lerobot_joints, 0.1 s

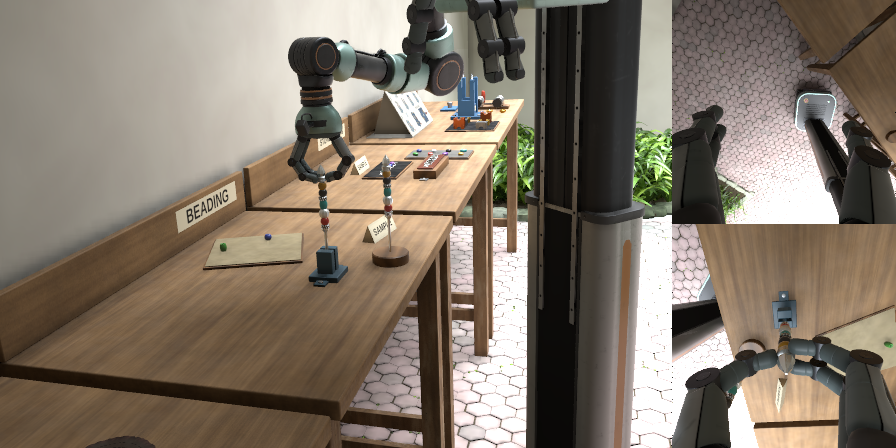R joints -27 21 134 19 -104 60, 268 -282 192, 0 0 -100, 70 -71 0, 9, tips 0 -14 129, 12 12 130, -12 11 130. L joints -18 137 122 123 -51 117, 411 362 448, 0 0 -100, 0 -100 0, 126, tips 0 75 145, 12 -74 147, -12 -74 147. Torso joints 927. Base. Camera 819 946 501, -41 -87 -28, -90 44 -7
{"right_j1.pos": -26.7, "right_j2.pos": 21.0, "right_j3.pos": 133.6, "right_j4.pos": 19.4, "right_j5.pos": -104.5, "right_j6.pos": 60.2, "right_grip.pos": 7, "right_thumb_x.pos": 0.0, "right_thumb_y.pos": -14.2, "right_thumb_z.pos": 129.1, "right_index_x.pos": 11.5, "right_index_y.pos": 12.4, "right_index_z.pos": 130.2, "right_middle_x.pos": -11.5, "right_middle_y.pos": 10.8, "right_middle_z.pos": 129.9, "left_j1.pos": -18.1, "left_j2.pos": 136.7, "left_j3.pos": 121.6, "left_j4.pos": 123.2, "left_j5.pos": -51.2, "left_j6.pos": 117.5, "left_grip.pos": 100, "left_thumb_x.pos": 0.0, "left_thumb_y.pos": 75.1, "left_thumb_z.pos": 145.4, "left_index_x.pos": 11.5, "left_index_y.pos": -74.1, "left_index_z.pos": 146.5, "left_middle_x.pos": -11.5, "left_middle_y.pos": -74.1, "left_middle_z.pos": 146.5, "t1.pos": 926.5, "forward.pos": 0.0, "left.pos": 0.0, "turn_left.pos": 0.0}

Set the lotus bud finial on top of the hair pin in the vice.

{"right_j1.pos": -26.8, "right_j2.pos": 21.0, "right_j3.pos": 133.6, "right_j4.pos": 19.5, "right_j5.pos": -104.4, "right_j6.pos": 90.1, "right_grip.pos": 0, "right_thumb_x.pos": 0.0, "right_thumb_y.pos": -11.4, "right_thumb_z.pos": 127.7, "right_index_x.pos": 11.5, "right_index_y.pos": 9.7, "right_index_z.pos": 128.7, "right_middle_x.pos": -11.5, "right_middle_y.pos": 9.6, "right_middle_z.pos": 129.3, "left_j1.pos": -18.1, "left_j2.pos": 136.7, "left_j3.pos": 121.6, "left_j4.pos": 123.2, "left_j5.pos": -51.2, "left_j6.pos": 117.5, "left_grip.pos": 100, "left_thumb_x.pos": 0.0, "left_thumb_y.pos": 75.2, "left_thumb_z.pos": 145.4, "left_index_x.pos": 11.5, "left_index_y.pos": -74.1, "left_index_z.pos": 146.5, "left_middle_x.pos": -11.5, "left_middle_y.pos": -74.1, "left_middle_z.pos": 146.5, "t1.pos": 926.4, "forward.pos": 0.0, "left.pos": 0.0, "turn_left.pos": 0.0}
